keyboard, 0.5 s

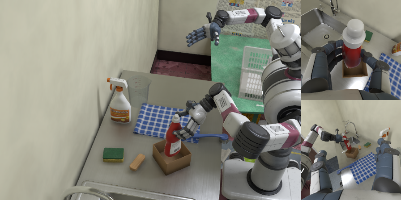R 274 931 1489, -50 7 -86, -83 24 50, 126, tips 0 -75 145, 23 74 147, 0 74 147, -23 74 147. L 129 1073 1029, -75 59 -30, -38 0 93, 43, tips 0 31 145, 23 -26 146, 0 -30 147, -23 -27 147. Camera 1317, 1 66 75, 100 -2 0

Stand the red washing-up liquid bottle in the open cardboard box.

L> f38 s2 e10 l1 x15
